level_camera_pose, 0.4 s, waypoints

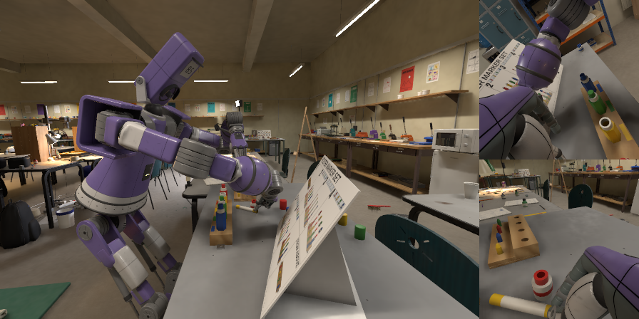R 69 339 861, -46 82 34, 60 0 80, 0, tips 16 38 124, 17 52 125, 6 45 64, -10 43 57. L -15 157 878, 0 100 0, -23 0 97, 29, tips 15 -16 125, 15 -78 125, 6 -43 74, -10 -40 66. Base. Camera 1181, 0 15 99, 100 1 0
R517585465454582534560500580000t500500500i500500500m500500500r500500500 L496539470500600500477500597029t500500500i500500500m500500500r500500500 B500500500

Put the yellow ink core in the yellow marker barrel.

R517584465455582535561500580000t500504499i501495498m500499501r500500501 L497539469t500501499r500500499
